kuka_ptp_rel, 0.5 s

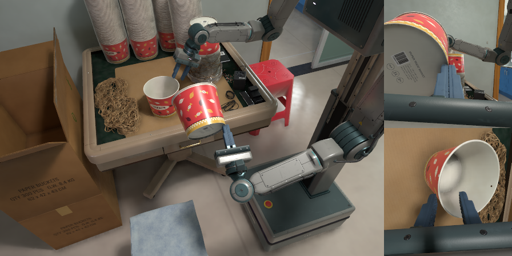R joints -3 26 107 23 -73 -82, 532 -379 181, 50 1 -87, 87 -1 50, 34. L joints 8 -1 68 110 -101 -103, 474 43 241, -11 -92 38, -99 10 -3, 0. Torso joints 931. Camera 716 577 888, -16 -66 -74, -96 29 -6

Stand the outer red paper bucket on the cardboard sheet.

R: PTP_REL {A1 1.76, A2 4.04, A3 4.67, A4 20.46, A5 -6.19, A6 6.32}
